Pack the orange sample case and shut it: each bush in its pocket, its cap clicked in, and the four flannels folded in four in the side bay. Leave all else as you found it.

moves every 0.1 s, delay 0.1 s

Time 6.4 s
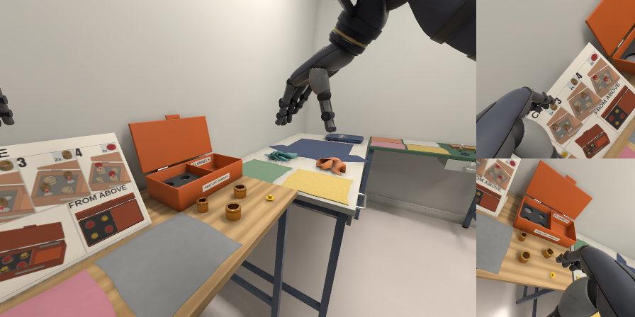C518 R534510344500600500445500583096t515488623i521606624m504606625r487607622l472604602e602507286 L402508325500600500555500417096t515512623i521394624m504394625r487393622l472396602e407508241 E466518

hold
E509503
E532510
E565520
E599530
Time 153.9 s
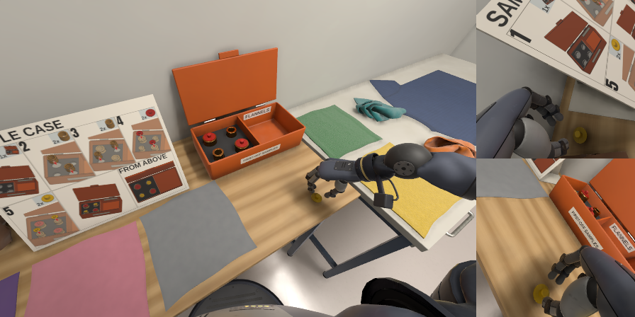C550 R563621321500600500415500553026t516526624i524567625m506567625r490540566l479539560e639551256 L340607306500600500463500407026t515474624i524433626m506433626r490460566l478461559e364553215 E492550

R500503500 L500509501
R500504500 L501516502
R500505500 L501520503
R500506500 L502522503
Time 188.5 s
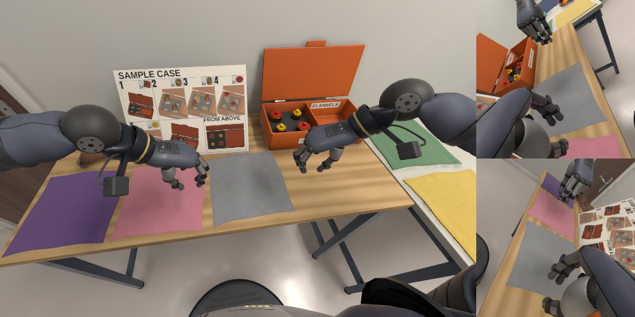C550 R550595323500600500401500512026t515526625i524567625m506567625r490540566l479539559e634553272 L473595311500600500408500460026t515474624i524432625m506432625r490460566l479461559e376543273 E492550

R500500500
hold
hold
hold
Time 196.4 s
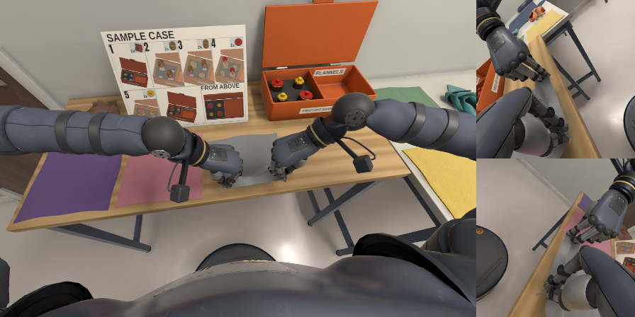C558 R532611311500600500402500481000t514540625i524548625m508551626r490543556l478542551e628560287 L495611305500600500402500481000t513463625i525455624m506451626r490457556l478459551e392551294 E492558

R497485519 L496485517
R497486520 L496486519
R497488520e493495512 L496489520
R497490522 L497490522
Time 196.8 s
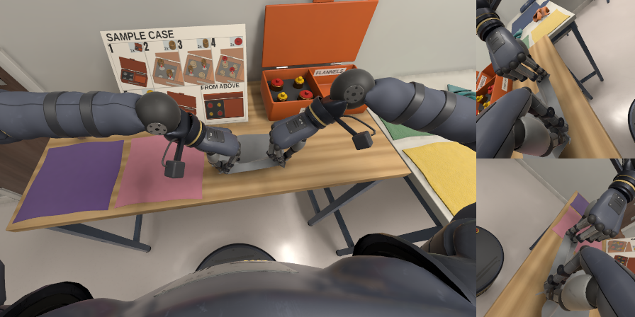C558 R530605319500600500402500481000t514540625i524548625m508551626r490543556l478542551e625559292 L493605313500600500402500481000t513463625i525455624m506451626r490457556l478459551e392547294 E492558

R497493523 L497492522
R497496523 L497496523
R497500523 L496500523
R497503523 L496503523e504501503
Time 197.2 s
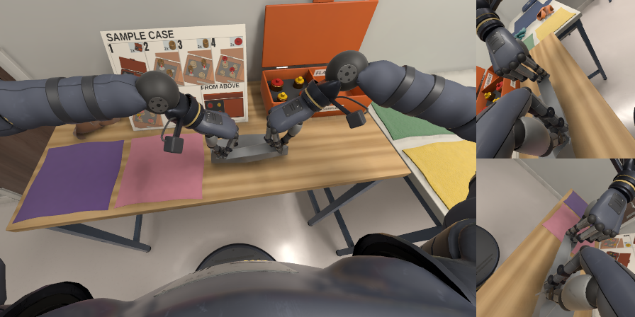C558 R529603329500600500402500481000t514540625i524548625m508551626r490543556l478542551e620559298 L492603322500600500402500481000t513463625i525455624m506451626r490457556l478459551e393548295 E492558

R497506523 L497505523
R497508522 L497508523
R498510521 L497511521
R498512520 L497512520
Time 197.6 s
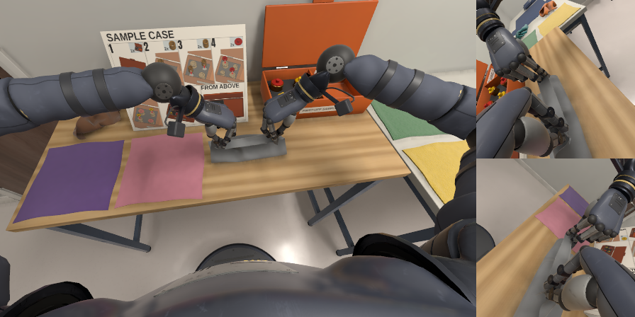C558 R528606338500600500402500481000t514540625i524548625m508551626r490543556l478542551e616561302 L491606332500600499402500481000t513463625i525455624m506451626r490457556l478459551e395550296 E492558

R497514519 L497514519
R498516518 L497516517
R498518516 L497518515
R498518513 L498518514
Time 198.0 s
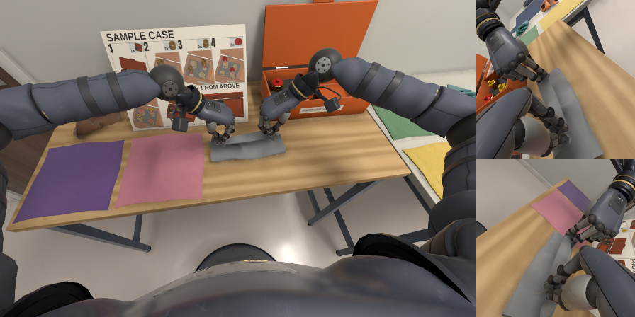C558 R527613346500600499402500481000t514540625i524548625m508551626r490543556l478542551e612565305 L490613339500600499402500481000t513463625i525455624m506451626r490457556l478459551e398555298 E492558

R499516511 L498516512
R499513509 L499513509e504505502
R500508505 L499507504
hold
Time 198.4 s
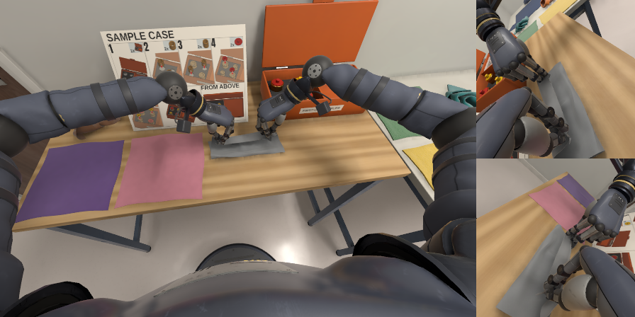C558 R526619350500600500402500481000t514540625i524548625m508551626r490543556l478542551e609567307 L489619343500600499402500481000t513463625i525455624m506451626r490457556l478459551e400558299 E492558

hold
L500500500
R500499499 L500499500
R501494496500501500500 L500494496
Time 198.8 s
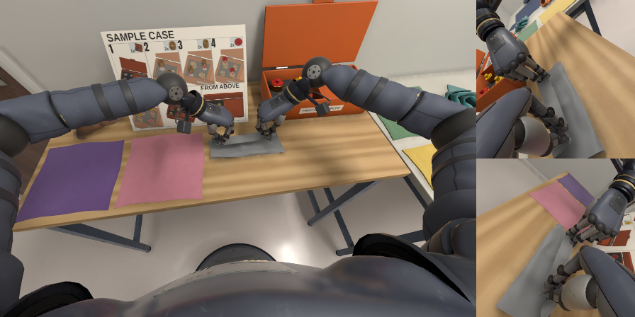C558 R526619349500600500402500481000t514540625i524548625m508551626r490543556l478542551e609567307 L489619343500600500402500481000t513463625i525455624m506451626r490457556l478459551e400558299 E492558

R501488491 L501488491500501500500
R502481486500501500500e509489495 L501482487501502500500
R503478484500502500500e511488493 L501478485
R503477483e511489492 L502476484500502500500
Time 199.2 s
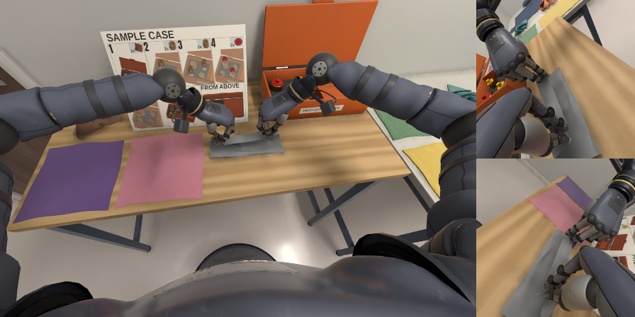C558 R527612344500600500401500483000t514540625i524548625m508551626r490543556l478542551e613564305 L490612339500600501402500483000t513463625i525455624m506451626r490457556l478459551e397554298 E492558

R502476483500502500500e511488492 L503476483
R503477482 L502477483499502500500
R503477482 L502477483
R503477481499501500500 L502478482500501500500
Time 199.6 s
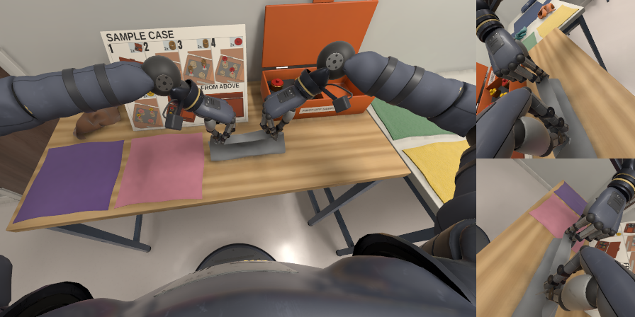C558 R528602337500600500401500485000t514540625i524548625m508551626r490543556l478542551e618559301 L491602332500600500401500485000t513463625i525455624m506451626r490457556l478459551e395549296 E492558

R503478481 L502478481500501500500e496484496
R502478481500501500500 L502478481
R503478480 L503478481
R503478480 L503479480
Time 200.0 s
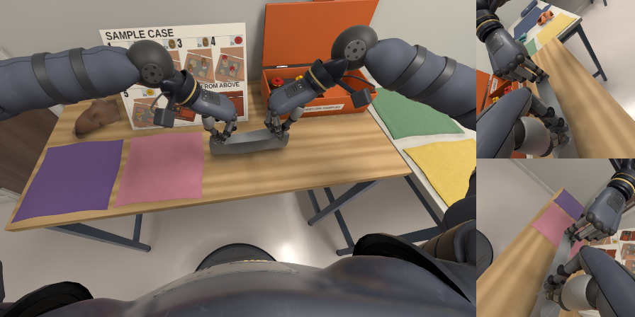C558 R529591329500600500401500486000t514540625i524548625m508551626r490543556l478542551e621555297 L492591324500600500401500486000t513463625i525455624m506451626r490457556l478459551e393541294 E492558

R503480480e508488491 L503479479
R503480480 L502479479
R503479480 L502479480
R503479480 L502480480
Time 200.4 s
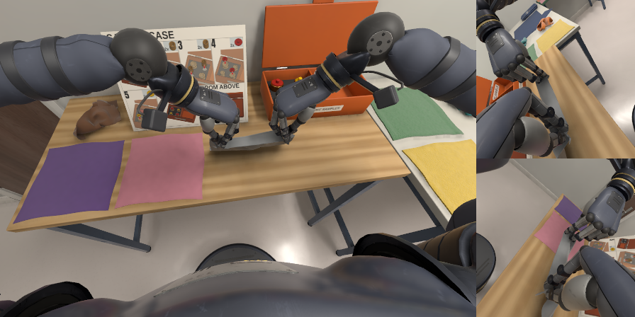C558 R530584320500600500401500486000t514540625i524548625m508551626r490543556l478542551e624552294 L493584315500600500401500486000t513463625i525455624m506451626r490457556l478459551e392537293 E492558

R503478480 L503479481
R502478481 L503478481
R502479482 L502478482
R502482485 L502481485
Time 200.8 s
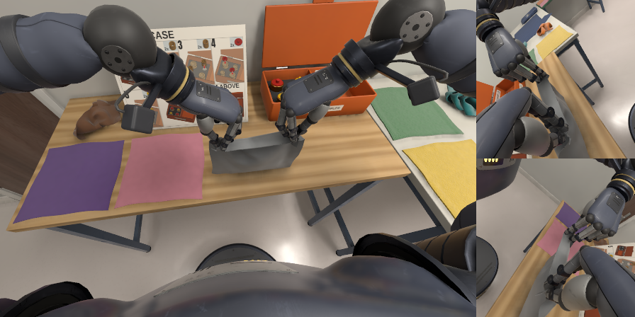C558 R531574312500600500401500486000t514540625i524548625m508551626r490543556l478542551e626549292 L494574307500600500401500486000t513463625i525455624m506451626r490457556l478459551e392531291 E492558

R502486489 L501486488
R501492494 L501492494
hold
L500500500
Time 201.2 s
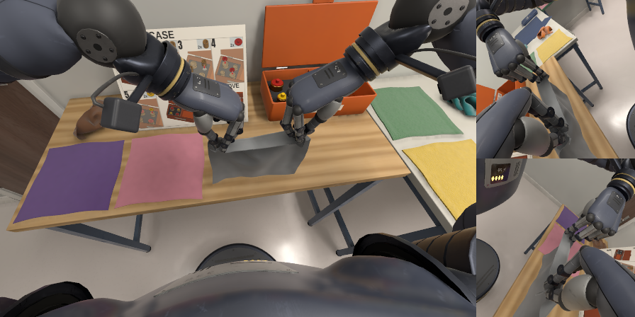C558 R532570309500600500401500486000t514540625i524548625m508551626r490543556l478542551e626547291 L495570304500600500401500486000t513463625i525455624m506451626r490457556l478459551e392529291 E492558

hold
hold
hold
hold
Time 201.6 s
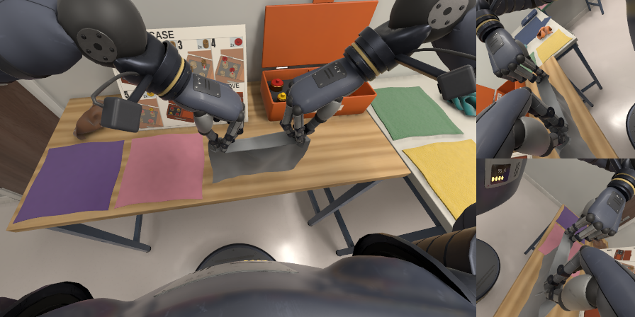C558 R532571309500600500401500486000t514540625i524548625m508551626r490543556l478542551e626547291 L495570304500600500401500486000t513463625i525455624m506451626r490457556l478459551e392529291 E492558

hold
hold
hold
hold
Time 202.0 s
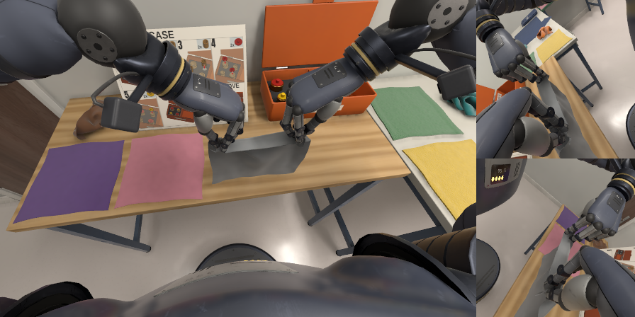C558 R532571309500600500401500486000t514540625i524548625m508551626r490543556l478542551e626547291 L495571304500600500401500486000t513463625i525455624m506451626r490457556l478459551e392529291 E492558

R500506502 L499506502
R500512505 L499512504
R499517507 L499517507e498507501
R499519510 L498519510e501508502
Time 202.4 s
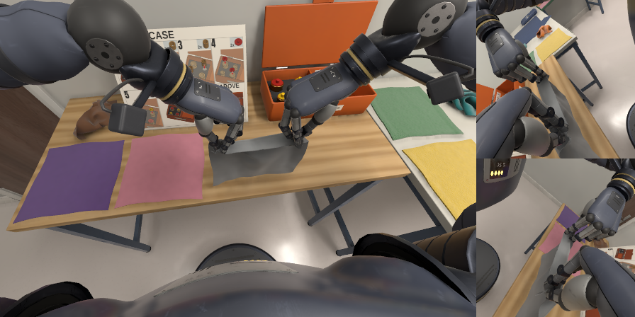C558 R532575311500600500401500486000t514540625i524548625m508551626r490543556l478542551e626549291 L494575305500600500401500486000t513463625i525455624m506451626r490457556l478459551e392531291 E492558

R499518513 L498518513e499510502
R498515516 L497515515
R498514517 L497514517
R498513518 L497513518
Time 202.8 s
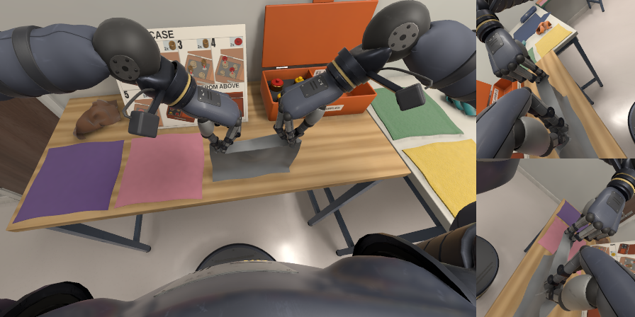C558 R531582317500600500401500486000t514540625i524548625m508551626r490543556l478542551e625552293 L493582312500600500401500486000t513463625i525455624m506451626r490457556l478459551e392535292 E492558

R498513517 L498514518
R498514517 L498514518
R498514517e494502507 L497514517
R497514517 L497514516
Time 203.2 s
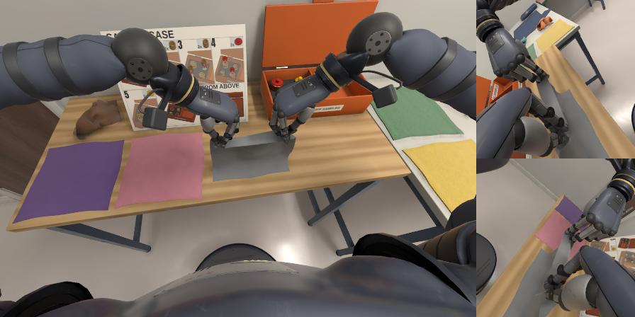C558 R530588324500600500401500486000t514540625i524548625m508551626r490543556l478542551e622554296 L492588319500600500401500486000t513463625i525455624m506451626r490457556l478459551e393540294 E492558

R498514516 L497515516
R498515516 L497515516
R498515517 L498515516
R498515517 L498515516
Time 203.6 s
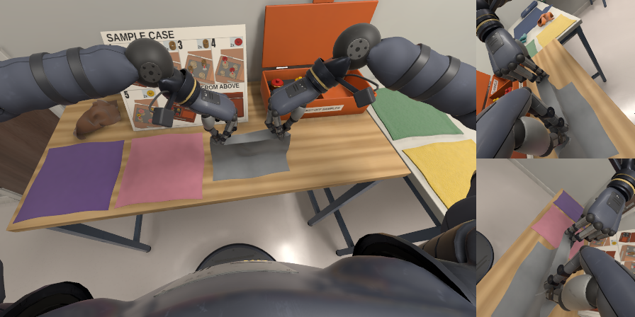C558 R529594332500600500401500486000t514540625i524548625m508551626r490543556l478542551e620556299 L492594326500600500401500486000t513463625i525455624m506451626r490457556l478459551e394545295 E492558

R498515516 L497515517e505506504
R498515516 L497515517
R498515516 L497515516
R498515516 L498515516
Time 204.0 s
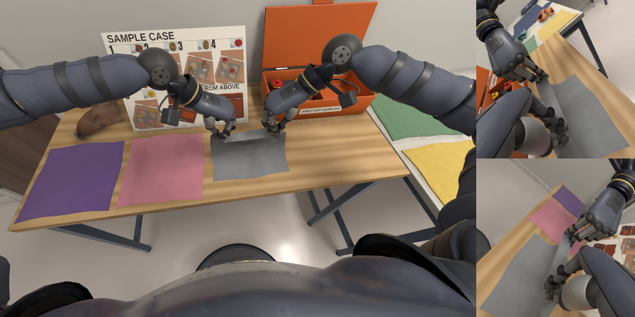C558 R528601339500600500401500486000t514540625i524548625m508551626r490543556l478542551e617560302 L490602333500600500401500486000t513463625i525455624m506451626r490457556l478459551e396549297 E492558

R498515516 L498514516
R498515516 L497514516
R498513515 L497513515
R498511513 L498511513
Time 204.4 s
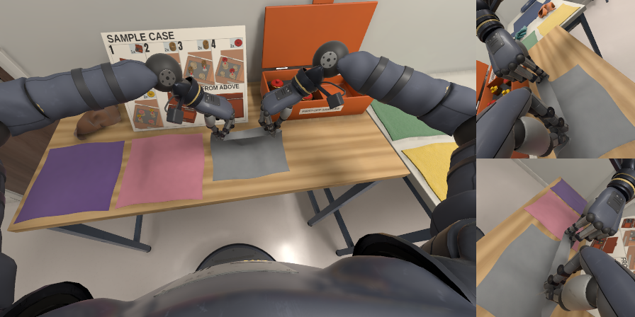C558 R527608345500600500401500486000t514540625i524548625m508551626r490543556l478542551e613563305 L489608340500600500401500486000t513463625i525455624m506451626r490457556l478459551e398553298 E492558

R499507508 L499507507
hold
hold
hold
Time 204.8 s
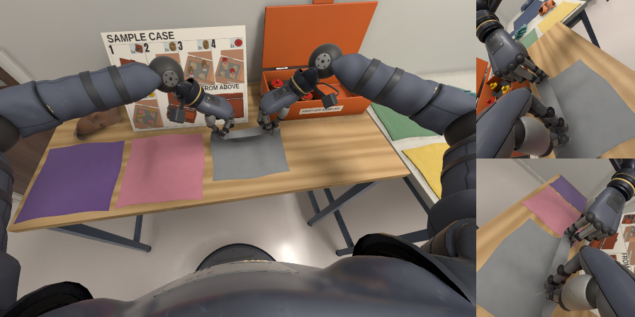C558 R527609347500600500401500486000t514540625i524548625m508551626r490543556l478542551e612563306 L489609342500600500401500486000t513463625i525455624m506451626r490457556l478459551e399554299 E492558

hold
R501501494 L501501495
R502501488 L502502489
R504502483 L503502484
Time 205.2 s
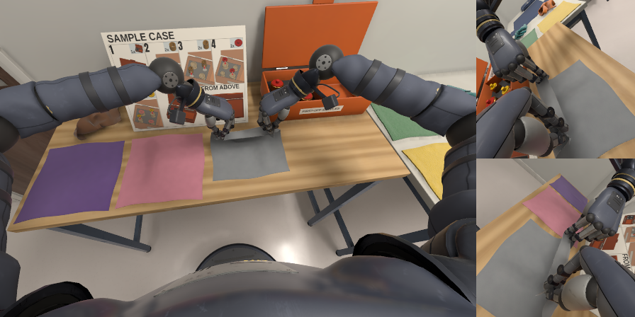C558 R527610345500600500401500486000t514540625i524548625m508551626r490543556l478542551e614563304 L490610340500600500401500486000t513463625i525455624m506451626r490457556l478459551e398554298 E492558

R504502481 L503502482e495496497
R503504482e510498491 L503504481e496496497
R503505483 L503506482
R503507483 L503507483
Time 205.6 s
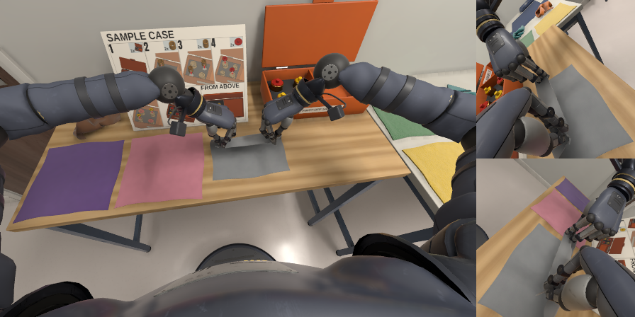C558 R528611338500600500401500486000t514540625i524548625m508551626r490543556l478542551e617562300 L491611332500600500401500486000t513463625i525455624m506451626r490457556l478459551e396553297 E492558

R503509483 L502509484
R503510484 L502510484
R502511485 L502511484
R502513486 L502512485
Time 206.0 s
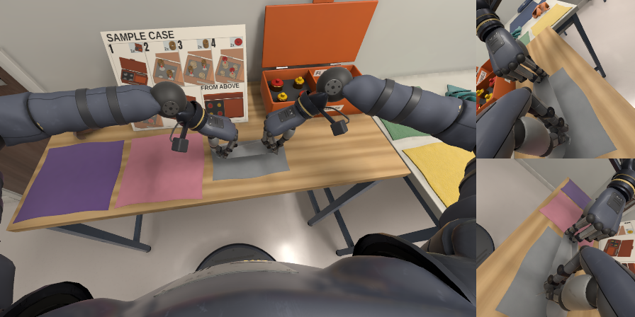C558 R529615331500600500401500486000t514540625i524548625m508551626r490543556l478542551e621563297 L492615326500600500401500486000t513463625i525455624m506451626r490457556l478459551e395554296 E492558

R502514486 L502513487500501500500
R502514487 L501515488
R501514489 L501516489
R501514491 L501514491e501504500
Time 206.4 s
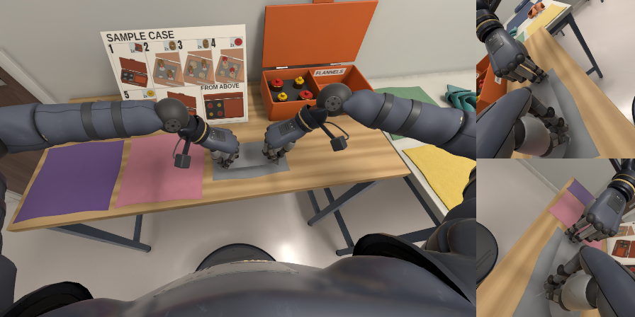C558 R530621325500600500401500486000t514540625i524548625m508551626r490543556l478542551e622565294 L493621321500600500401500487000t513463625i525455624m506451626r490457556l478459551e395558295 E492558

R501512493 L501512492
R501508495 L500507495
hold
hold
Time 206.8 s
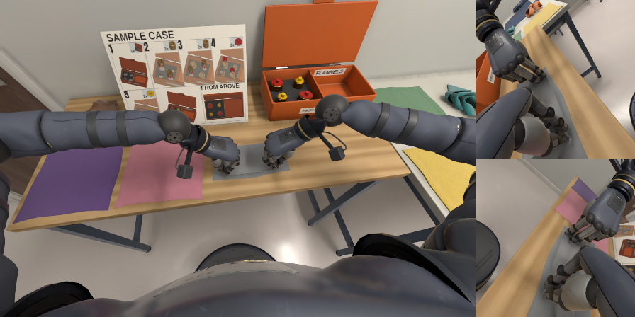C558 R530624323500600500401500486000t514540625i524548625m508551626r490543556l478542551e623566293 L493624318500600500401500487000t513463625i525455624m506451626r490457556l478459551e395558295 E492558

hold
R501502499 L500502499
R501503497 L500504497
R501503497
hold
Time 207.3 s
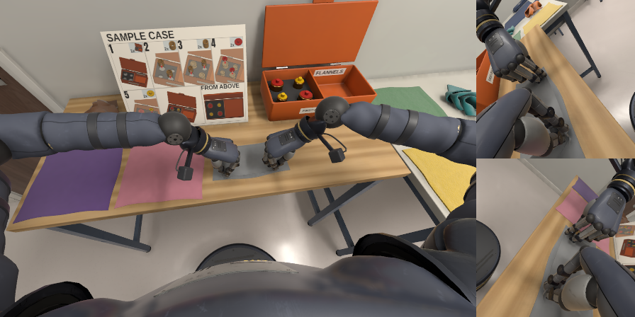C558 R531625322500600500401500486000t514540625i524548625m508551626r490543556l478542551e623566292 L493625318500600500401500487000t513463625i525455624m506451626r490457556l478459551e395559295 E492558

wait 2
R501500500t504528487i496489495m497489493r500500501l500500501 L499500499t505473488i495507496m498512492r500500501
R502500500t502510495i500506501m498501497r500499502l501499503 L498500499t503490495i499495500m500497497r500501502l500500503
R503499500t501488499i501519501m499516499r500499505l501498507 L497500499t502511499i500479502m500481500r500501505l501502507
R503499500t501479499i500520500m500520500r500498505l500498505 L497500500t501519500i501477501m500477500r500502505l500501505
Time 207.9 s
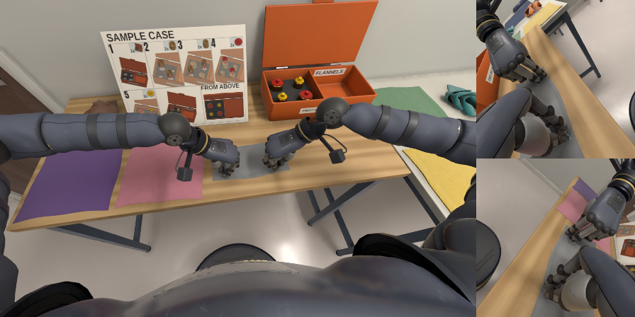C558 R531626322500600500401500486000t514540624i525551626m508554625r490542557l478541552e624566291 L493625317500600500401500487000t514461624i524450625m507447625r490457557l478459552e394559295 E492558

R502500501t500475500i499522499m498521501r500499504l500499503 L497500500t501523501i500479500m499478500r500501504l500501503
R502500501t500486500i499513499m499511500l500500502 L497500499t500513501i499487500m499489500l500500502
R502500500t500496500i499506500r500500502 L498499499t500504501i499494500m499497500r500500502
R503500500m500499500r500500502 L498499499r500500502
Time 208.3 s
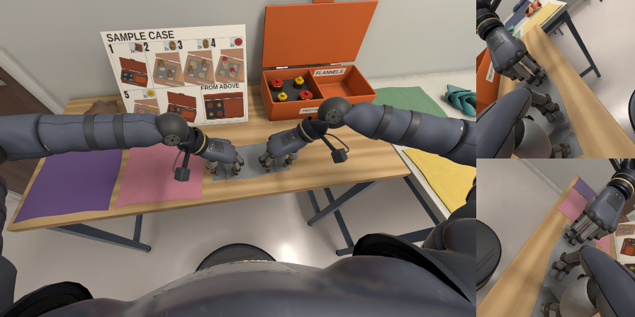C558 R532625323500600500401500486042t515518624i524574625m506575625r490541562l478539557e624566291 L491626317500600500401500487041t515482624i524426625m506425625r490459562l478460557e393559294 E492558

R503500500r500500502l500500502 L498500500t500499500r500500502l500500501
R503500500r500500502 L497500500r500500502
R503500500 L497500499
Rr500499501 L497500499r500501501l501500501
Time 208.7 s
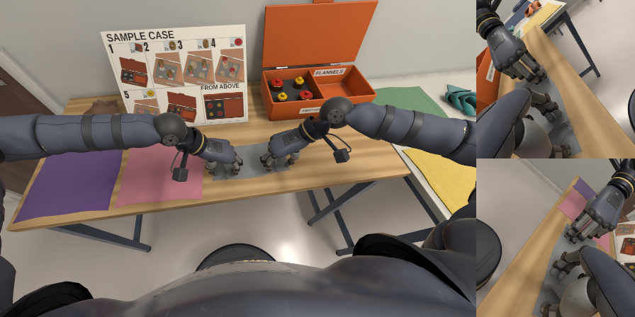C558 R533625323500600500401500486040t515519624i524574625m506574625r490541565l478539559e625565290 L490625317500600500401500487040t515481625i524425626m506425626r490459565l478460559e392559293 E492558

R502500501r500499501 L497500500r500501501
R503500501 L497500500l501501501
hold
hold
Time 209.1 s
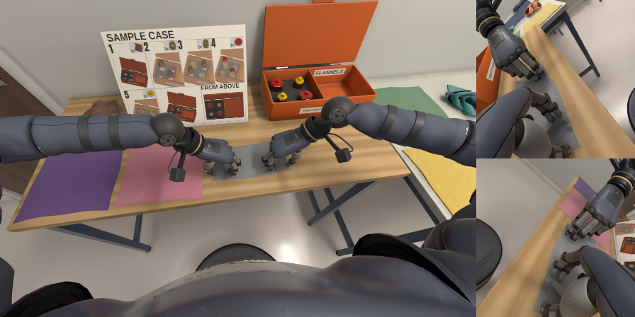C558 R535625323500600500401500486040t515519624i524574625m506574625r490540566l478539560e625565289 L489625317500600500401500487040t515481625i524425626m506425626r490460566l479461560e392559292 E492558

hold
R499493499 L500494500
R500487500 L500487500
R500484500 L499483500
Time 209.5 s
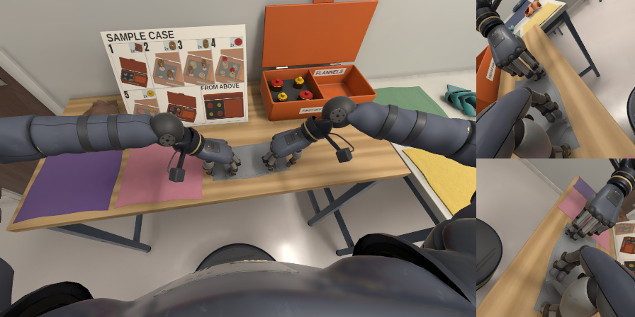C558 R534624323500600500401500486040t515519624i524574625m506574625r490540566l478539560e625564289 L489624317500600500401500487040t515481625i524425626m506425626r490460566l479461560e391558292 E492558

R501485501 L497483499
R501486504 L491484499500499500500
R503489507 L484484499500498500500
R504491510 L476484499500498500500e482487483
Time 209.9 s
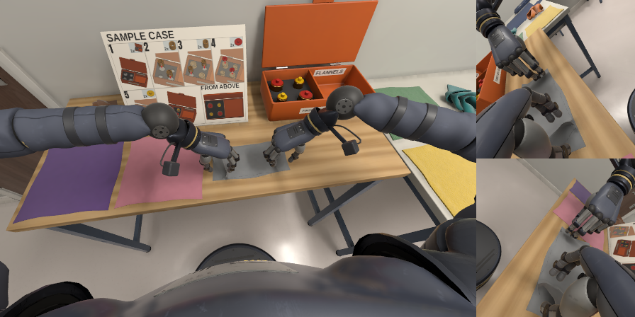C558 R535618324500600500401500486040t515519624i524574625m506574625r490540566l478539560e625563290 L487617317500600500401500486040t515481625i524425626m506425626r490460566l479461560e387554289 E492558

R504492512e498496504 L472483499500497500500
R505492512e498494504 L470483499500497500500
R505493512 L470483498499497500500
R505493513 L471483499
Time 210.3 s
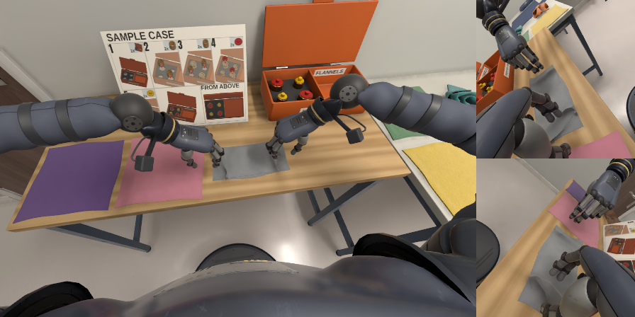C558 R537614329500600500401500486040t515519624i524574625m506574625r490540566l478539560e625561291 L475610316500600501402500482040t515481625i524425626m506425626r490460566l479461560e379549279 E492558

R505493512 L472484499500498500500
R504494510 L477486499500498500500
R503495507 L482490499500498501500
R502497504 L490494500
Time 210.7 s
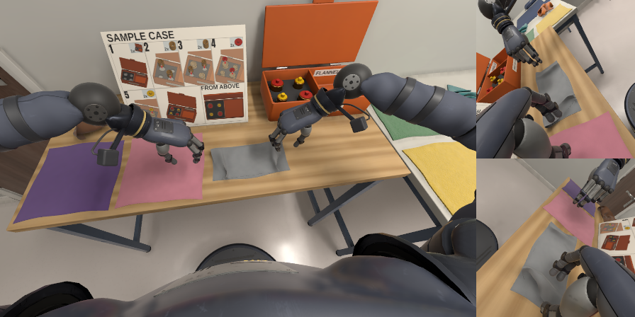C558 R539612334500600500401500486040t515519624i524574625m506574625r490540566l478539560e625561292 L464603316501600500402501479040t515481625i524425626m506425626r490460566l479461560e373548270 E492558

L497498500
hold
hold
R497505499
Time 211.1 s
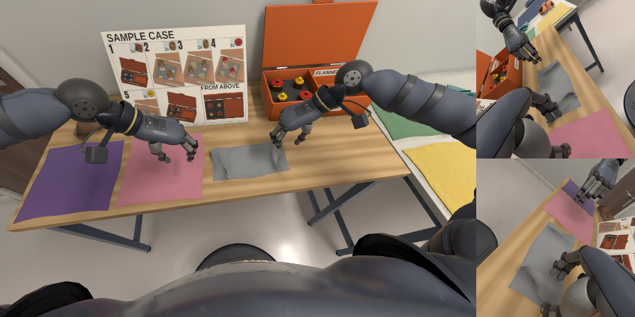C558 R539611334500600500401500486040t515519624i524574625m506574625r490540566l478539560e624561292 L462603316500600500402500478040t515481625i524425626m506425626r490460566l479461560e372548269 E492558

R494510499500500501500
R492515499
R491517499500500501500
R491516499500500502500
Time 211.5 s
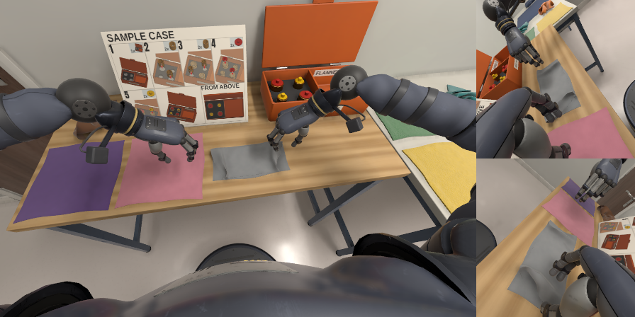C558 R537616334499600500401499486040t515519624i524574625m506574625r490540566l478539560e623563293 L462603316500600500402500478040t515481625i524425626m506425626r490460566l479461560e373548270 E492558

R492515499
R495513499500500501500
R497511499
R499510500
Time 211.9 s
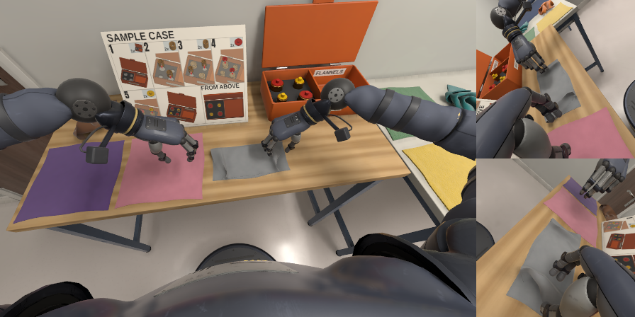C558 R534622334497600500401497486040t515519624i524574625m506574625r490540566l478539560e622566294 L462603316500600500402500478040t515481625i524425626m506425626r490460566l479461560e373548270 E492558

R500510500
R500510500
R500509500
R500505500
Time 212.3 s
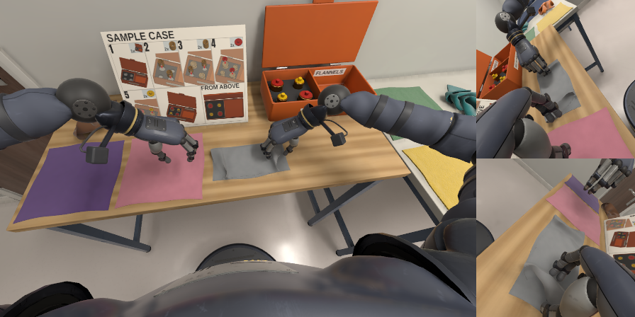C558 R534626334497600500401497486040t515519624i524574625m506574625r490540566l478539560e621567294 L462603316500600500402500478040t515481625i524425626m506425626r490460566l479461560e373548270 E492558

hold
hold
R499501500500500501500t500503500i500496500m500497500
R498501500499500502500t500504500i500495500m500495500
R497501499499500502500i500495500
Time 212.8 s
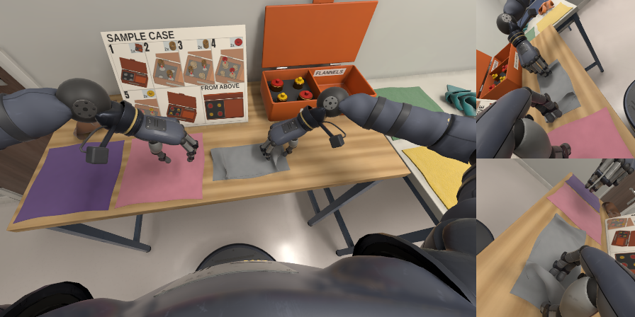C558 R533627334496600500401496486038t515520624i524573625m506573625r490540566l478540560e621568294 L462603316500600500402500478040t515481625i524425626m506425626r490460566l479461560e373548270 E492558

R496502499t500504500i500495500m500495500
R496502499t500504500i500495500m500495500
R496502499i500495500m500495500
R496502499t500504500i500495500m500495500
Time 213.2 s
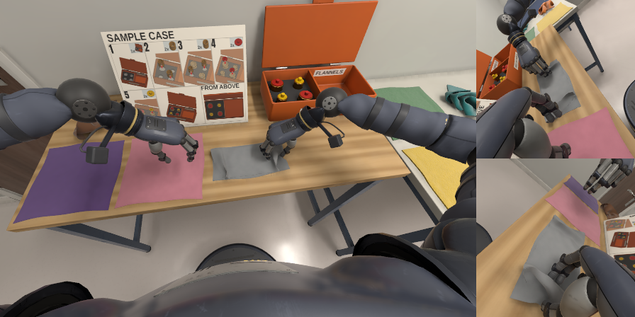C558 R532627334495600499401495486029t515523624i524566626m506566625r490540566l478539560e620568295 L462603316500600500402500478040t515481625i524425626m506425626r490460566l479461560e373548270 E492558

R497502499t500504500i500495500m500495500
R497502499t500505500i500494500m500495500
R496502499t500505500i500494500m500495500
R496502499t500505500i500494500m500495500
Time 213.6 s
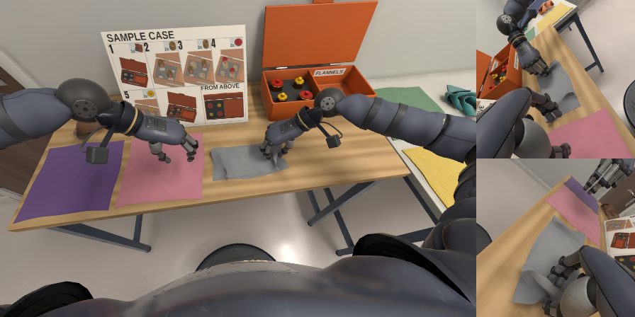C558 R531627334495600499401495486019t515526624i524560626m506560625r490540566l478539560e620568296 L462603316500600500402500478040t515481625i524425626m506425626r490460566l479461560e373548270 E492558

R497502499t500505500i500494500m500495500
Rt500506500i500494500m500495500
Rt500506500i500493499m500495500
Rt500506500i500493499m500495500
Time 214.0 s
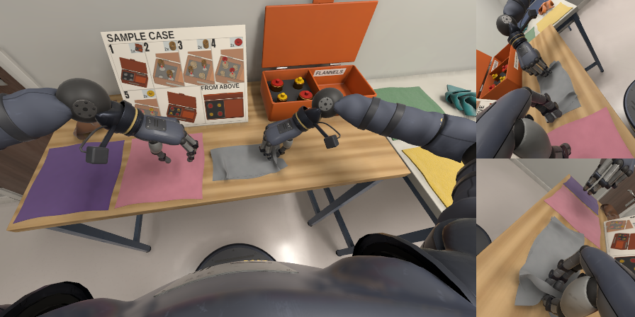C558 R530627334495600499401495486009t515530625i524554626m506554625r490540566l478540560e620569296 L462603316500600500402500478040t515481625i524425626m506425626r490460566l479461560e373548270 E492558

Rt500506500i500494499m500495500
Rt500507500m500494500
Rt501508498i498497499m500497498
Rt502521493i497492496m499491495r500500498l501500498
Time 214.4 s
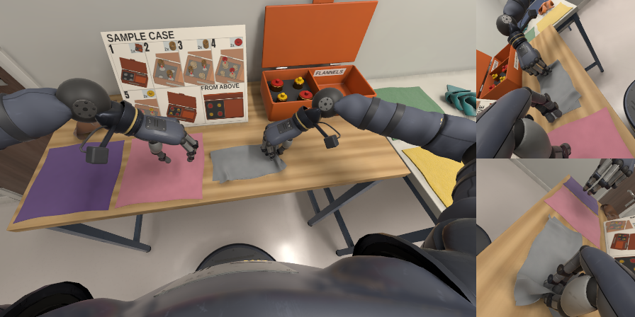C558 R530626334495600499401495486001t514532626i525548625m507550626r490540566l478539560e620569296 L462603316500600500402500478040t515481625i524425626m506425626r490460566l479461560e373548270 E492558

Rt504531487i495487494m498486492r500500497
R500502500t505532486i495485493m498485492l501500497
Ri495487494r500500497
R500500500r500500497l501500498
